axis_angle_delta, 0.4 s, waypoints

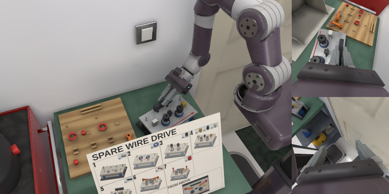R 271 -234 188, 32 59 -74, 82 -56 -9, 94. L 251 423 117, -20 72 -67, 96 26 -1, 13. Base. Camera -293 706 884, 59 -23 -77, -36 -93 0

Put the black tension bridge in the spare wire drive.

right position: 0.0 0.0 0.0; rotation: 0.15 -0.99 0.01 0.1
left position: 0.0 0.1 -0.2; rotation: 0.99 0.10 0.05 0.1; gripper: 0.0
base: 0.0 0.0 0.0
